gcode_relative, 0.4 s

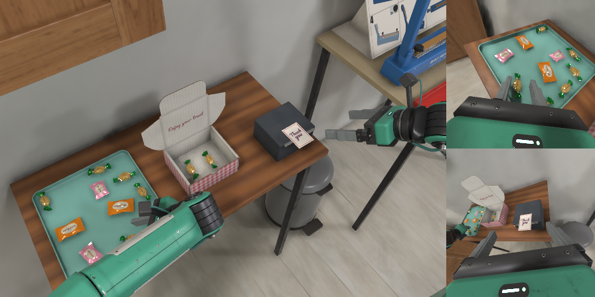R 508 -280 980, 78 34 -53, 22 -93 -28, 110. L 610 227 837, 51 58 -63, 74 -67 -1, 40. Base. Camera 206 261 1651, 48 -33 -81, -56 -83 0

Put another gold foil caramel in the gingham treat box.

T2 G91 G1 X3.5 Y3.9 Z-12.4 A0.1 B0.0 C-0.1 S40.1
